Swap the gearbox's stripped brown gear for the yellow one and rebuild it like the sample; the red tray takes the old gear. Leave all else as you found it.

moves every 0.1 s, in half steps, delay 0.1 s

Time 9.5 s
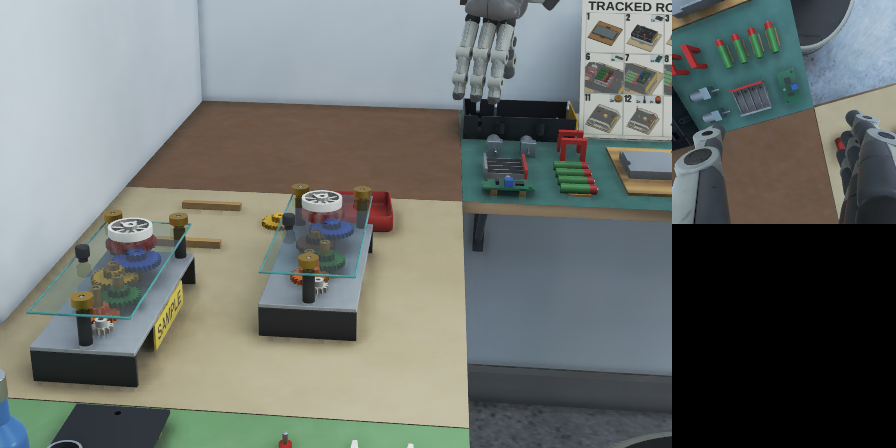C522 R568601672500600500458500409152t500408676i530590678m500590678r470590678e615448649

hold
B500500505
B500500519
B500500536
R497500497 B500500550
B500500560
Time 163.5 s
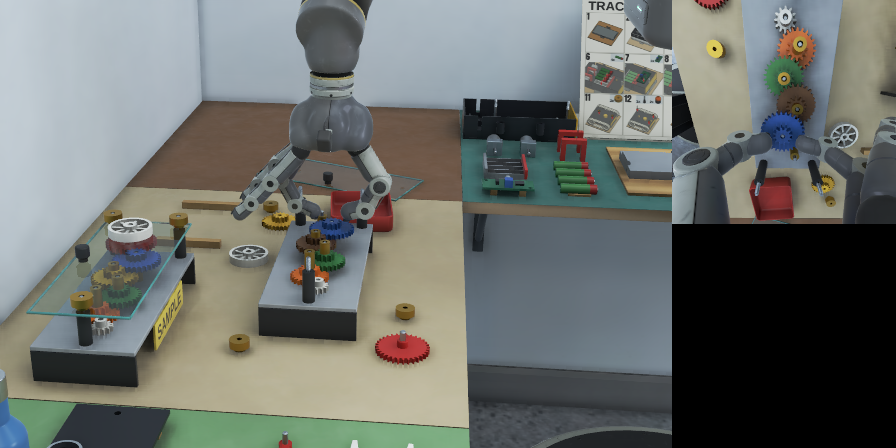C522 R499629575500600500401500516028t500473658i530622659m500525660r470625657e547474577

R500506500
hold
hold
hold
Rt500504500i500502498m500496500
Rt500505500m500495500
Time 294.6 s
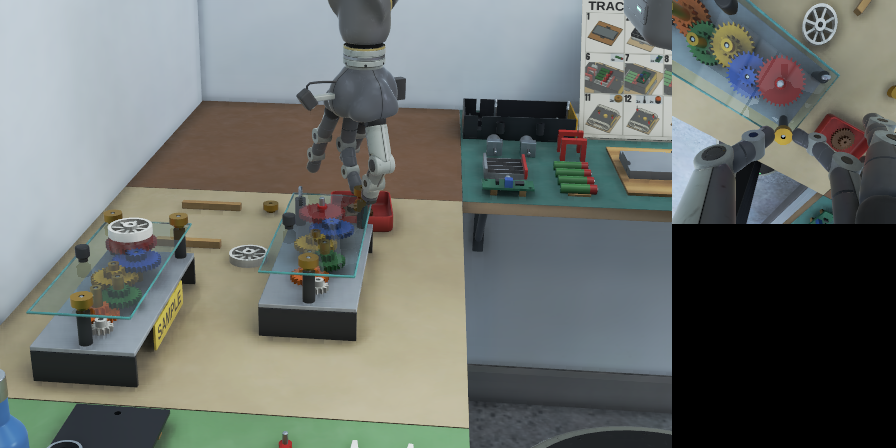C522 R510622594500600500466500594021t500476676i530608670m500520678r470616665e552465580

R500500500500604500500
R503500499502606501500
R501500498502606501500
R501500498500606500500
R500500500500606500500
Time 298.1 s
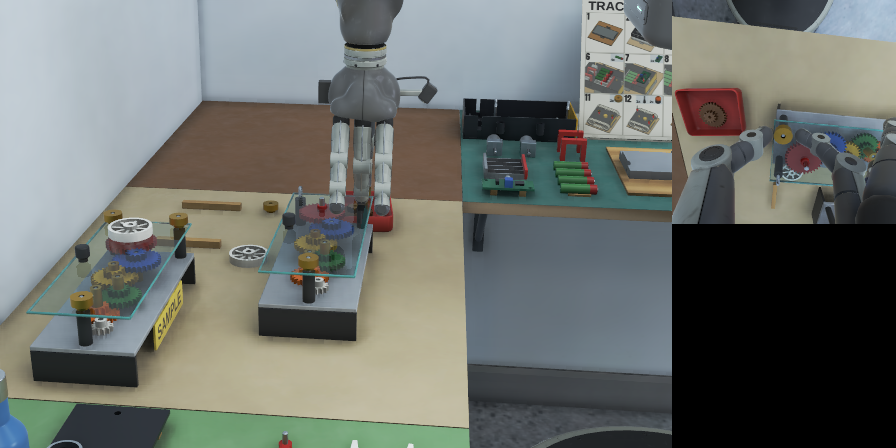C522 R510622594500600500506500400029t500473676i530624657m500525678r470624657e550463607

R502500501500400500500
R500500500500440500500
R500500500500482500500
hold
R500500500
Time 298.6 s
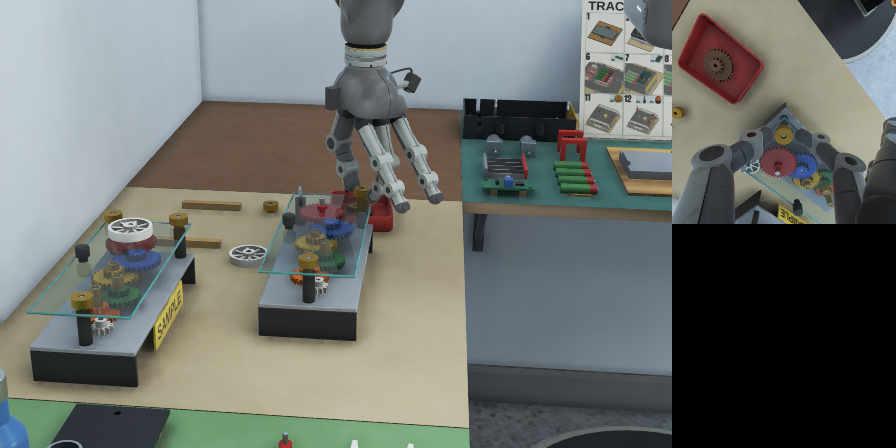C522 R511622594500600500560500420029t500473676i530624657m500525678r470624657e550465615

Rt500504500m500495500
R500500500500502500500t500505500m500494500
R500500500500506500500t500505500
R500500500500520500500t500501500m500498500
R500500500500538500500t500503499i500498501m500495498r500498501
R500500500500568500500i500494505m500494497r500495504
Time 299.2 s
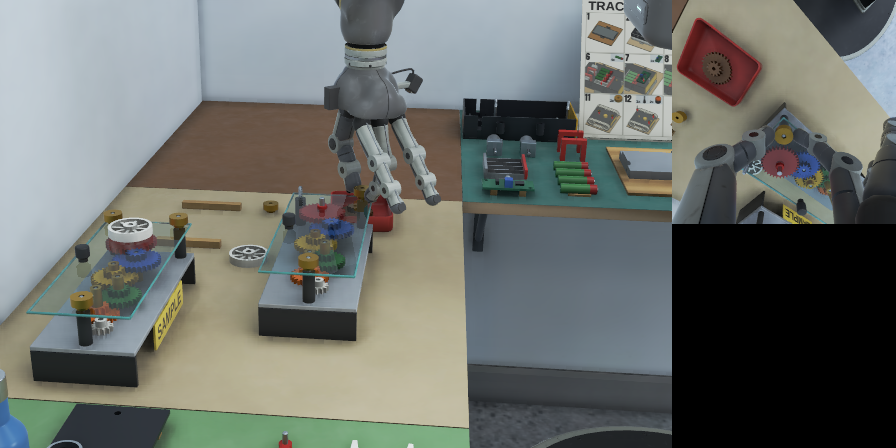C522 R510622594500600500550500414023t500476676i530624657m500522679r470624657e550464613

R501500498500594500500t500504499i500493506m500493498r500493506
R500500500500606500500i500493505r500493506
R500500500498606499500i500492506r500492506
R500500500498606499500i500493505r500494505
R500500500500606500500i500494504r500495504
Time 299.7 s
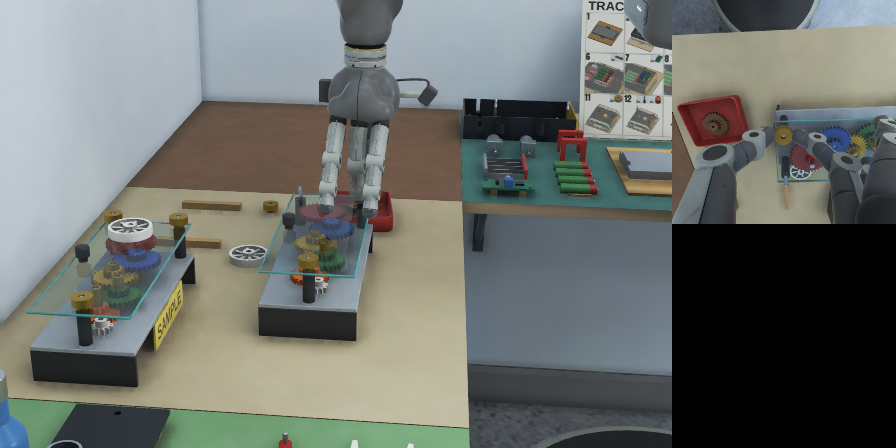C522 R510622594500600500471500404021t500476676i530615664m500521678r470616664e550463606

R500500500500606500500
R500500500500606500500i500497502r500501499
R500500500500606500500
R500500500500606500500
R502500501500606500500i500499501r500499501e503502452
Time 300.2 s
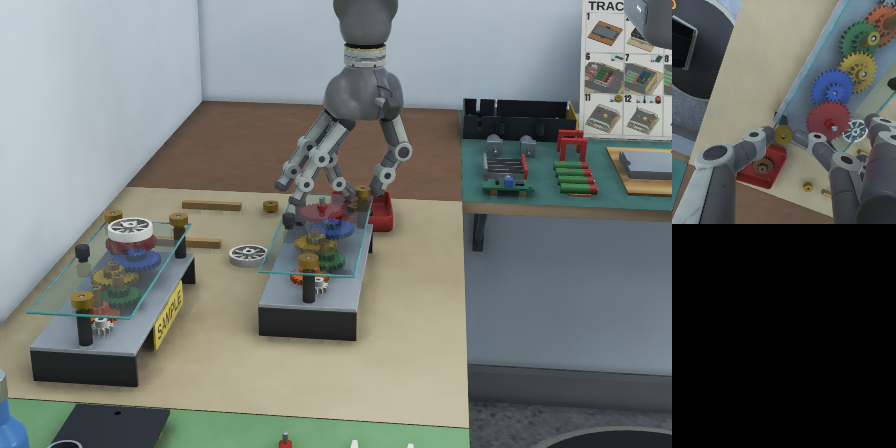C522 R510622594500600500403500476021t500476676i530609669m500520678r470613667e551463596

R502500501500606500500
R500500500500606500500
R500500500500604500500r500502499
R502500501500606500500
R502500501500606500500
